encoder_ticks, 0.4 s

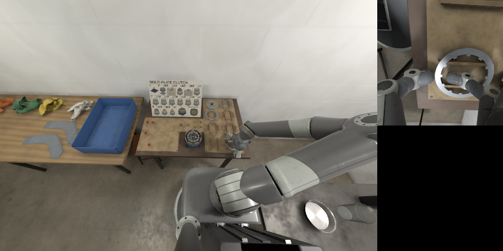R joints 75 58 49 135 -103 46 36, 374 -163 9, 0 0 -100, 100 0 0, 20, tips 0 -23 158, 30 125 157, 0 21 160, -30 125 157. Torso joints 844. Camera 10 158 874, 55 1 -84, 3 -100 0
2900,2703,2603,3582,873,2571,2459,20,0,-23,158,30,125,157,0,21,160,-30,125,157,844

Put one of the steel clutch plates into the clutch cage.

2900,2703,2603,3582,873,2571,2459,10,0,-18,158,30,124,157,0,16,160,-30,125,158,844
